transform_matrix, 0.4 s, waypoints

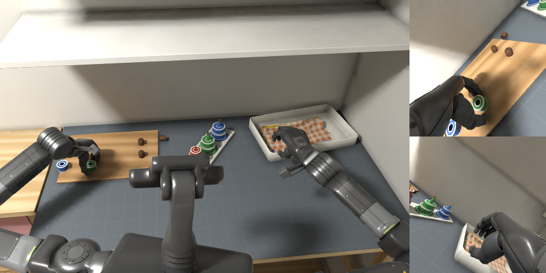R 626 -196 107, 54 30 -79, 69 38 61, 30, tips 15 24 124, 21 69 125, 4 69 125, -13 70 122, -28 72 109. L 497 413 25, 0 1 -100, -100 -3 0, 48, tips 15 -15 125, 24 -78 126, 7 -79 125, -9 -40 65, -21 -39 59. Base. Camera -198 -105 855, 73 14 -67, 19 -98 1
right matrix: -0.481 0.694 0.537 0.626 0.877 0.378 0.296 -0.196 0.003 0.613 -0.790 0.107; gripper: 0.030; thumb: 0.015 0.024 0.124; index: 0.021 0.069 0.125; middle: 0.004 0.069 0.125; ring: -0.013 0.070 0.122; little: -0.028 0.072 0.109
left matrix: 0.029 -1.000 0.002 0.497 -1.000 -0.029 0.005 0.413 -0.005 -0.003 -1.000 0.025; gripper: 0.048; thumb: 0.015 -0.015 0.125; index: 0.024 -0.078 0.126; middle: 0.007 -0.079 0.125; ring: -0.009 -0.040 0.065; little: -0.021 -0.039 0.059
base: 0.000 0.000 0.000

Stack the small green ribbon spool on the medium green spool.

right matrix: -0.481 0.693 0.537 0.626 0.877 0.378 0.297 -0.196 0.003 0.613 -0.790 0.107; index: 0.021 0.070 0.125; middle: 0.004 0.070 0.125
left matrix: 0.030 -1.000 0.003 0.497 -1.000 -0.030 0.005 0.413 -0.005 -0.003 -1.000 0.024; gripper: 0.038; thumb: 0.015 -0.020 0.125; index: 0.024 -0.072 0.126; middle: 0.007 -0.074 0.125; ring: -0.010 -0.040 0.065
